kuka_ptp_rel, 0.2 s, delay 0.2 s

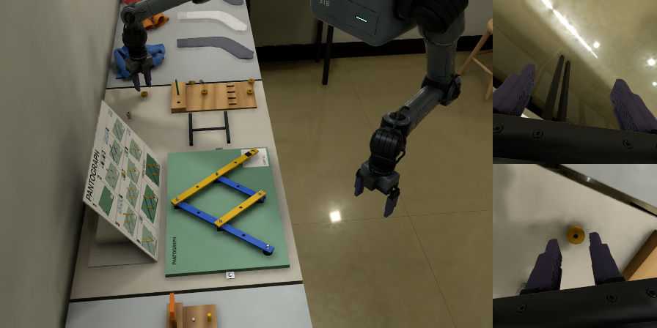R joints 39 53 -40 15 -64 -12 -50, 363 -701 51, 0 0 -100, -100 6 0, 36. L joints -31 -3 9 130 14 -99 -23, 243 308 128, 0 0 -100, 0 100 0, 94. Torso joints 537. Base. Camera 1185 871 1220, -48 -56 -67, -76 65 0

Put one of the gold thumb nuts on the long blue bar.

R: PTP_REL {A1 -3.53, A2 -0.77, A3 11.42, A4 1.68, A5 0.83, A6 -7.70, A7 -4.53}
L: PTP_REL {A1 -0.09, A2 -0.09, A3 0.03, A4 -0.13, A5 0.01, A6 0.21, A7 -0.09}
SET_torso({t1 1.1})
